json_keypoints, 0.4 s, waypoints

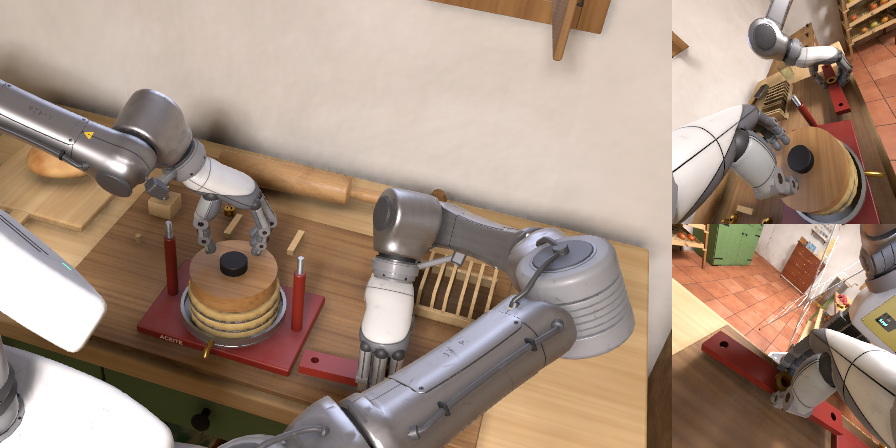R 510 -260 51, 0 0 -100, -99 -12 0, 28, tips 15 29 134, 25 73 136, 6 73 135, -11 73 131. L 580 13 149, 0 -1 -100, -50 86 0, 50, tips 13 -18 134, 25 -84 136, 6 -84 135, -11 -85 131. Base. Camera -257 -379 929, 75 21 -62, 33 -94 7
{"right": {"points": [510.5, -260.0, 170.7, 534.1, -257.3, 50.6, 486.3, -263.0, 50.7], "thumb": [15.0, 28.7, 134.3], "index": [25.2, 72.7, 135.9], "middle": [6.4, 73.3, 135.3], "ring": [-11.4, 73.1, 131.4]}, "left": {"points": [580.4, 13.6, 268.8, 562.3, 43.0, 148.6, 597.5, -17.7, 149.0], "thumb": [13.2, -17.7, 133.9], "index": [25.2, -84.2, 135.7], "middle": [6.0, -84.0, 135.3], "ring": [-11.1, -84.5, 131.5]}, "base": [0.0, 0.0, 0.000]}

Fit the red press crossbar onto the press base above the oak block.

{"right": {"points": [519.7, -213.4, 265.3, 536.6, -210.5, 145.4, 503.8, -214.9, 145.3], "thumb": [18.8, 63.0, 120.7], "index": [23.0, 52.0, 129.3], "middle": [5.8, 63.6, 132.0], "ring": [-11.3, 67.5, 130.4]}, "left": {"points": [662.7, 55.6, 262.0, 645.3, 79.7, 141.9, 679.7, 30.6, 142.0], "thumb": [14.2, -22.7, 133.9], "index": [25.2, -77.7, 135.7], "middle": [6.0, -79.0, 135.3], "ring": [-11.1, -79.4, 131.5]}, "base": [0.0, 0.1, 0.000]}
